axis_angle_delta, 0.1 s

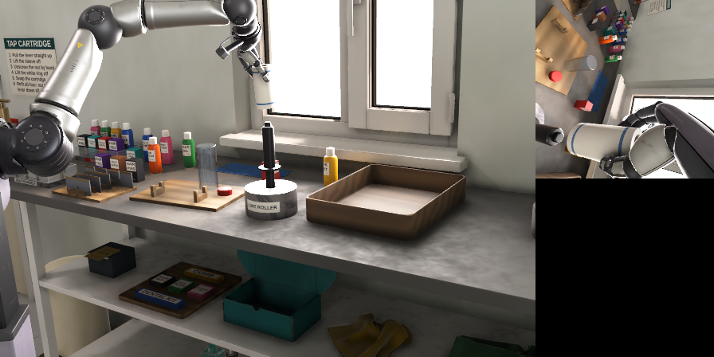R 321 -612 334, 16 -48 -86, 95 31 0, 39, tips 13 12 104, 18 63 105, 3 64 105, -11 58 103. Base. Camera -1156 -516 509, 96 -7 -28, -8 -100 -4

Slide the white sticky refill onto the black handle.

position: -1.0 -0.9 -0.8; rotation: -0.32 0.25 -0.91 1.2; gripper: 2.4; thumb: 0.0 1.8 -0.3; index: -0.1 -1.0 -0.1; middle: 0.0 -0.6 -0.2; ring: 0.0 -0.2 0.0
base: 0.0 0.0 0.0
